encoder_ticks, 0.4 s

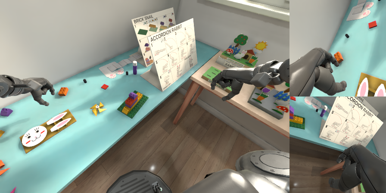R joints 45 138 -52 135 112 -26 6, 300 -439 933, 0 1 -100, 100 0 0, 28, tips 15 17 124, 15 76 125, 6 44 74, -10 40 66, -21 39 60. L joints 109 50 -110 99 71 -46 39, 586 213 838, 0 2 -100, -94 33 0, 28, tips 15 -17 124, 15 -77 126, 6 -43 74, -10 -40 66, -21 -39 60. Torso joints 193. Base. Camera 140 -32 1270, 56 -28 -78, -38 -92 6
2558,3622,1457,3582,3324,1756,2116,28,15,17,124,15,76,125,6,44,74,-10,40,66,-21,39,60,3286,2617,797,3171,2859,1522,2492,28,15,-17,124,15,-77,126,6,-43,74,-10,-40,66,-21,-39,60,193,0,0,2048

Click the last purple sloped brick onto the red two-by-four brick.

2558,3622,1457,3582,3324,1757,2117,28,16,17,124,15,77,125,6,44,74,-10,40,66,-21,39,60,3284,2645,789,3146,2795,1476,2670,28,15,-17,124,15,-77,125,6,-44,73,-10,-40,66,-21,-39,59,193,0,0,2048
